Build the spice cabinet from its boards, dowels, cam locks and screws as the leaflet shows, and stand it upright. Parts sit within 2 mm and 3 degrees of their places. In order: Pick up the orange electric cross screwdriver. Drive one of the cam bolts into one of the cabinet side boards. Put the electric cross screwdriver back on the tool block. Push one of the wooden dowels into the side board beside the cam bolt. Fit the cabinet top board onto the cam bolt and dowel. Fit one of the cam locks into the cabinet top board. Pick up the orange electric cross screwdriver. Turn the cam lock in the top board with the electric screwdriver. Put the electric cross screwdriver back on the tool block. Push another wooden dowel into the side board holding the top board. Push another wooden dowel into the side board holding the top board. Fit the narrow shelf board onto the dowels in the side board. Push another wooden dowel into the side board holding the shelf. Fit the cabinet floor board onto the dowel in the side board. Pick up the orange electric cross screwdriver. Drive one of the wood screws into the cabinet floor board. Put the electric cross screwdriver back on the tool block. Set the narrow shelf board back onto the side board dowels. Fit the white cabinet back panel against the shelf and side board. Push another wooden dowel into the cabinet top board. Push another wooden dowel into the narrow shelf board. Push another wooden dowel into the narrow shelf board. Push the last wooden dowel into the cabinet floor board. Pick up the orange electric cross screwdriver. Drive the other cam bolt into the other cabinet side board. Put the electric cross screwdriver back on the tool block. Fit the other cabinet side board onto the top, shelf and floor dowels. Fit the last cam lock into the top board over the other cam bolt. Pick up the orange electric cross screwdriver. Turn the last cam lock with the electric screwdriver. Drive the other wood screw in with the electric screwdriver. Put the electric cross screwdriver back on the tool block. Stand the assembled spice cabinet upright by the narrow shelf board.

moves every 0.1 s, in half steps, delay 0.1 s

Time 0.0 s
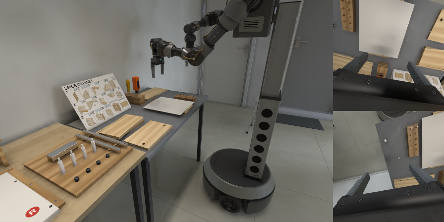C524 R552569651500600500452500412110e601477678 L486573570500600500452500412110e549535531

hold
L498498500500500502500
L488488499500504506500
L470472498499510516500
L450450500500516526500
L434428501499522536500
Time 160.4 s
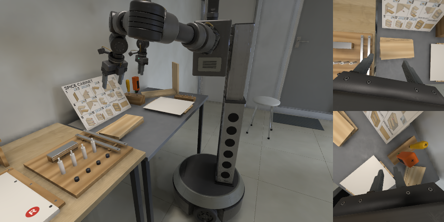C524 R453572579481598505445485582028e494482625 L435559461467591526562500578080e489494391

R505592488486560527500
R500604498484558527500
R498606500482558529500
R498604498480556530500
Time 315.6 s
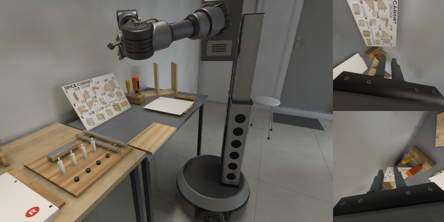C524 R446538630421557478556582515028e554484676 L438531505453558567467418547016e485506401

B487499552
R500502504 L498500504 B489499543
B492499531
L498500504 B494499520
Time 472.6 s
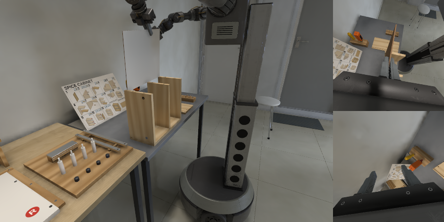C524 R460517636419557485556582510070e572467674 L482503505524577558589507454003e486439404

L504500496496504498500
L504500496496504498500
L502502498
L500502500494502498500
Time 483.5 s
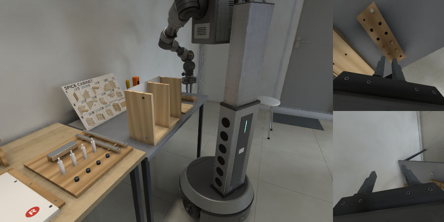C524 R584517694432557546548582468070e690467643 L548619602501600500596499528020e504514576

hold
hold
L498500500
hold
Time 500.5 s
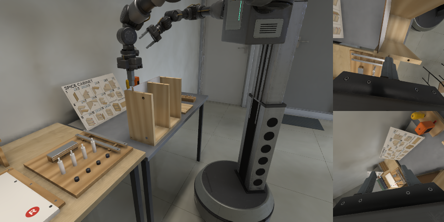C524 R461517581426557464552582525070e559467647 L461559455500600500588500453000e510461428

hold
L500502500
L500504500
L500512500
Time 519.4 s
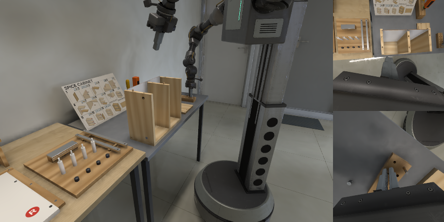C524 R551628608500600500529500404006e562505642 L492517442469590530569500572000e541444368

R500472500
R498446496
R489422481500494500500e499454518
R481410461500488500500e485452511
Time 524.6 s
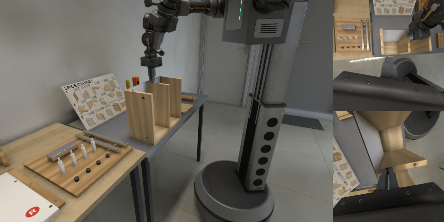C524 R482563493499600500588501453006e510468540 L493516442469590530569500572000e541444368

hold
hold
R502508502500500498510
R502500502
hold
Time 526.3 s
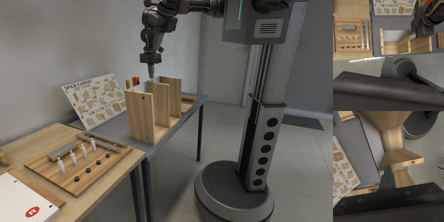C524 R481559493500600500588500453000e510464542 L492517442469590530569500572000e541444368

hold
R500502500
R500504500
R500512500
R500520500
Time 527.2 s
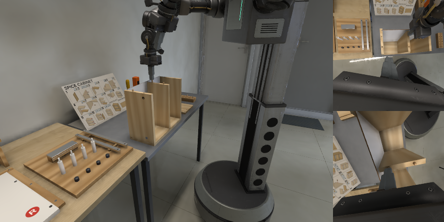C524 R481561493499600500588501453000e510467541 L493516442469590530569501572000e541444368

R502546504
hold
hold
hold
R502516502
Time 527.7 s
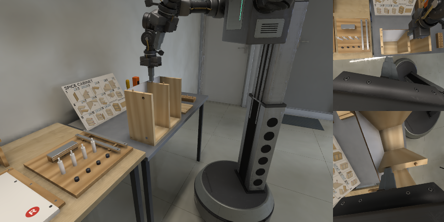C524 R481563493499600500588501453000e510468541 L493516442469590530569501572000e541444368

R502496502
R502472502
R504448506500500500520
R516440523500506500500
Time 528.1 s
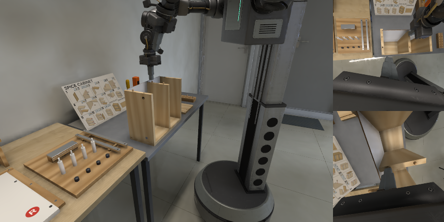C524 R481560493500600500588500453000e510466542 L491517442469590530569500572000e541444368

R528450546500512500500
R538470571500514500500
R545490593500514500500e492484609
R548502601500514498500e498490608
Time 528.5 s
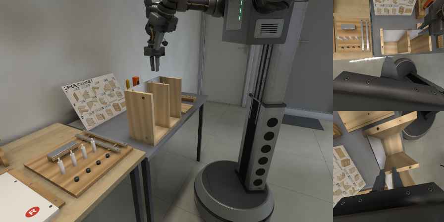C524 R487551504499600500584501446020e508459554 L492516442469590530569500572000e541444368

R552502600500514498500e504494608
R554500598500514500500e510498606
R554498598500516500500e518484599
R554500600500516498500e523478595
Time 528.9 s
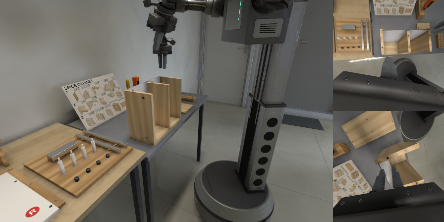C524 R498551525499600500579501438020e509458577 L492517442469590530570500572000e541444368

R554500600500514498500e529480594
R552502600500514498500
R554502600502514498500
R554500600502514500500
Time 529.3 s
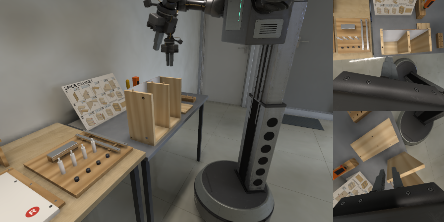C524 R508551545500600500571500430020e515455597 L492517442469590530569500572000e541445368

R554502600500514500500
R554506598500516498500e560504598
R551512596500516498500
R549534589502514498500
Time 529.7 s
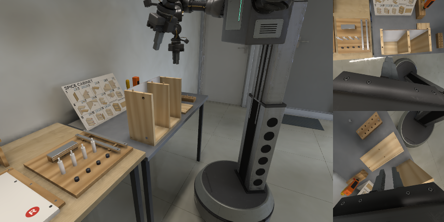C524 R520552566500600500563500423020e526456618 L492516442469590530570500572000e541444368

R544556581502514500500
R538574571500514500500
R533584564500514500500
R528590558500514500500
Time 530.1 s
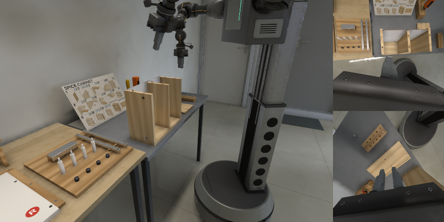C524 R527562580500600500556500417020e538464633 L492517442469590530569500572000e541444368

R530594554500516500500
R528594552500514500500
R528594552502514502500
R528594552500514502500
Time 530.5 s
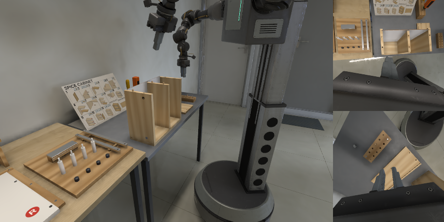C524 R534584593501600500546500411020e548477641 L492517442469590530569500572000e541444368

R528594552500516502500
R528592552500514500500e541548515
R528592552500514500500e543554511
R528594552500514502500e537550507
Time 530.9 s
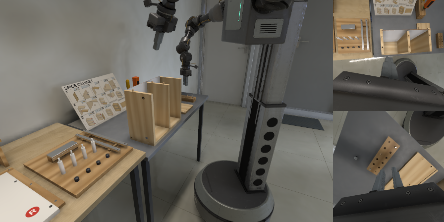C524 R539601603500600501538500407020e556488644 L492517442469590530569500572000e541444368

R526590550500514502500e524544500
R514566529e508534493
R505544510498504500500e497524490
R500520500
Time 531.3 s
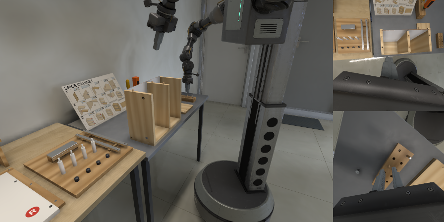C524 R544620612500600500530500404020e561497644 L492517443469590530569500572000e541444368

hold
hold
hold
R500512498
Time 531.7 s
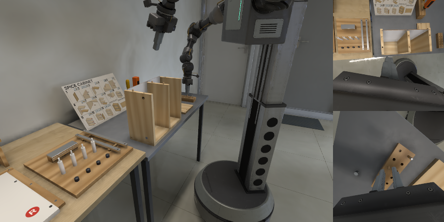C524 R544621612500600500529500404020e561499643 L492517442469590530569500572000e541444368

R498526498500500502500
R498534498
R500530500
R500518498
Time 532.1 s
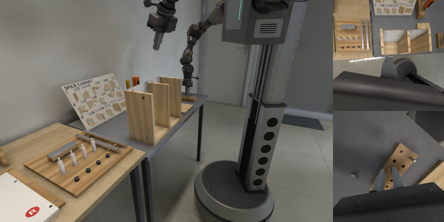C524 R544626612500600500529500404020e560502642 L492517442469590530569500572000e541444368

hold
R500500500
R500500500500500500480
hold
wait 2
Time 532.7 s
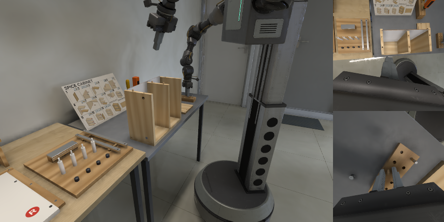C524 R544628612500600500529500404019e559504641 L492517442469590530569500572000e541444368

hold
hold
R500496500
R500472500
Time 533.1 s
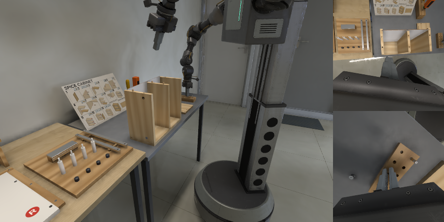C524 R544628612500600500529500404006e559504641 L492517442469590530569500572000e541444368

R498448494500498500500
R483434467500492500500
R469436436500484500500e463474489
R458436417500478500500
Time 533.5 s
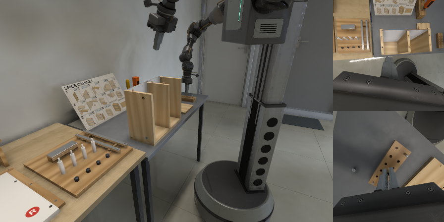C524 R542617608499600500532500405006e560499643 L492516443469590530569500572000e541444368

R455436413502478498500
R455436415502478498500
R458436417500478500500
R458436417500478500500e428474449
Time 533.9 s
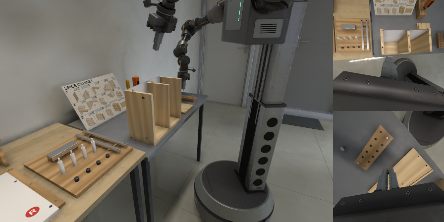C524 R533604590499600500547501412006e548495637 L492517442469590530569500572000e541444368

R458436417500478500500
R455436415500478498500
R457436415500478498500
R458436417500478500500
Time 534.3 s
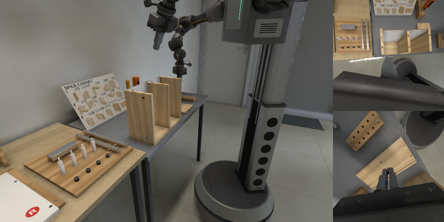C524 R524591573499600500560500420006e534489626 L492517442469590530569500572000e541444368

R458436417500478500500e438458428
R458436417500478500500e442456422
R458436417500480500500e448452422
R458436417500478500500
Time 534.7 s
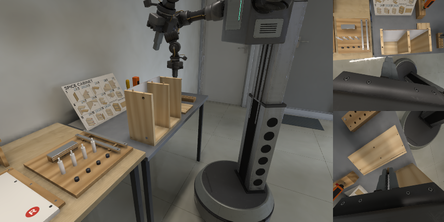C524 R515577556499600500572500431006e521481612 L492517442469590530569500572000e541444368

R458436419502478500500
R458436417500478500500
R457434415500478500500e470432416
R458436417500480500500e477428413
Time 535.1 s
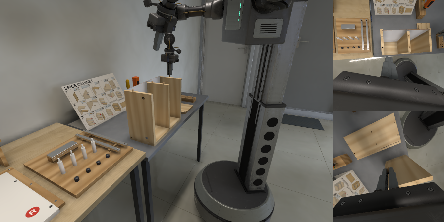C524 R507565541499600500581501442006e513471596 L492517442469590530569500572000e541444368

R460442423500480500500e484442423
R476476452
R489506481
R500522502
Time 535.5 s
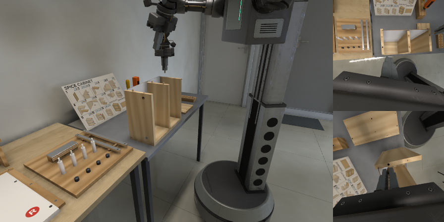C524 R499555525500600500588500452006e509460580 L492517442469590530569500572000e541444368

hold
hold
R502500500500498500500
hold
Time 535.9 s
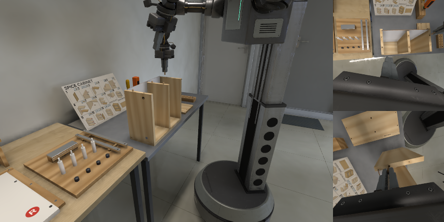C524 R499557526499600500588500452006e509462580 L492517443469590530570500572000e541444368

hold
R500506500
R500512502
R500514502
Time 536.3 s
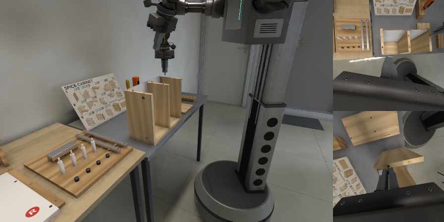C524 R499558526500600500588500453006e509463580 L492517442469590530569500572000e541444368

R502514500
hold
hold
hold
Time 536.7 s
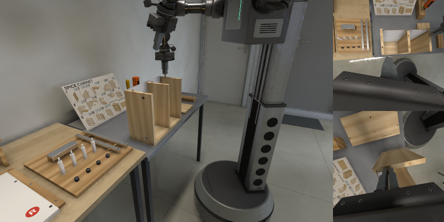C524 R500560526500600500588500453006e509465580 L492517442469590530569500572000e541444368

hold
R498500502500502500500
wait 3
R502500500500498498500
hold
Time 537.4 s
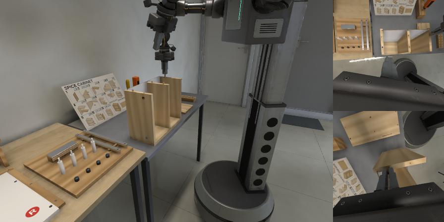C524 R499560526500600500588500452006e509465580 L492517442469590530569500572000e541444368

R502500500
hold
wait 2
R500508500
R500514500
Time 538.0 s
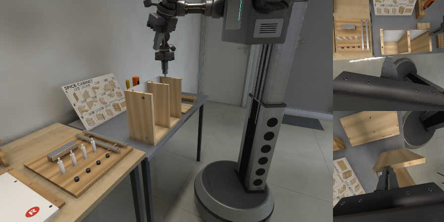C524 R500560526500600500588499453006e509465580 L492517442469590530569500572000e541444368

R502518500
R502518500
R502524500
R502526500
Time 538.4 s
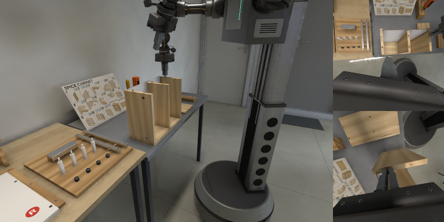C524 R499563526500600500588500453006e509467580 L492517442469590530569500572000e541444368

R502522500
hold
hold
hold
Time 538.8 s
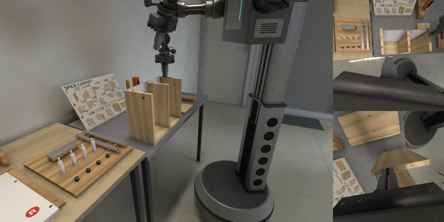C524 R500565526500600500588500453006e508468579 L492517442469590530569500572000e541444368

R500506500500500500510
R502502502
R502498502
R500494500
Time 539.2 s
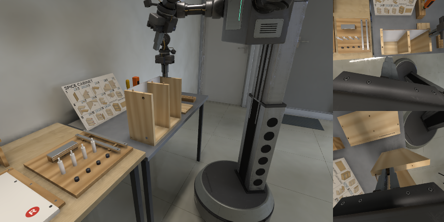C524 R500565526500600500588500453016e508468579 L492517442469590530569500572000e541444368

R498480502
R496468502
R496474502
hold
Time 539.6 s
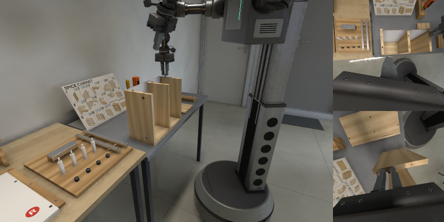C524 R499561526500600500588500453016e509466580 L492517442469590530569500572000e541444368

hold
R500500500500500500484
hold
hold
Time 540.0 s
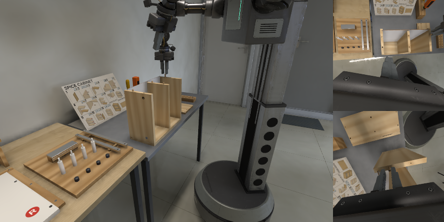C524 R499560526500600500588500453016e509465580 L492517442469590530569500572000e541444368

hold
hold
hold
R500504500
R500512500
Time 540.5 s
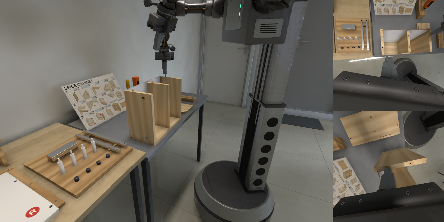C524 R499560526500600500588500453000e509465580 L492517442469590530569500572000e541444368

R500520500
R500530500
R500538502
R500544502e495522492
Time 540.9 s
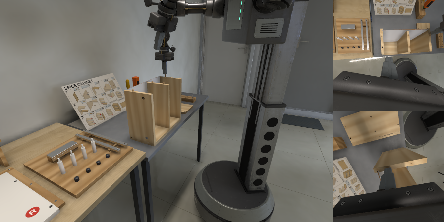C524 R499561526499600500588501453000e509466580 L493516442469590530569500572000e541444368

R500548502e497524490 Le500504500
Re496526494
R500540502
hold
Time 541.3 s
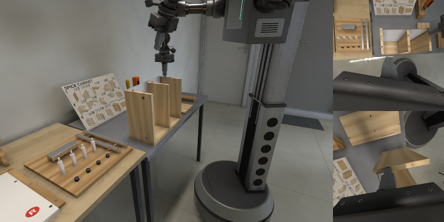C524 R499563526499600500588501453000e509467579 L493517442469590530569500572000e540445368

hold
hold
R500518502
R500496502
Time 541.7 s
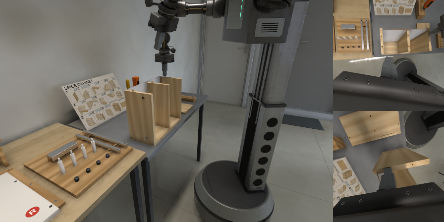C524 R499563526499600500588501453000e509467579 L493516442469590530569501572000e540444368

R500472500
R496450504500498502500
R484440529495484514500
R464442559490470527500
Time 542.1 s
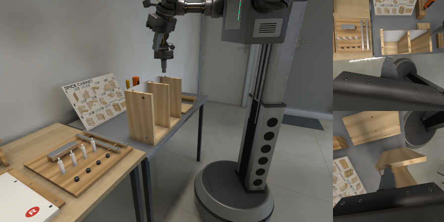C524 R498557527499600500589501455000e509463581 L491517442469590530569500572000e540444368

R450446576487464535500
R446448578487464537500e551470620
R446448576491464537500e559474616
R445444574493464539500
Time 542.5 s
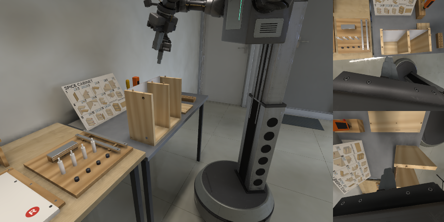C524 R488545542476596488595521477000e516456602 L492517443469590530570500572000e541445368

R449442572497466540500
R451442574499468542500
R452444576499468544500
R448444578501468544500
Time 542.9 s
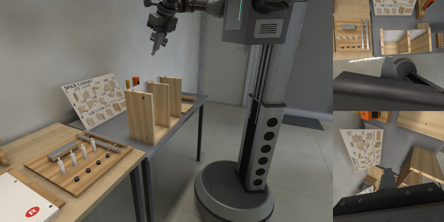C524 R477533557453585477588548499000e531455624 L492516442469590530569500572000e541445368

R448444578503470546500
R450442576505472546500e585524568
R451442574508476548500
R455442568507478546500
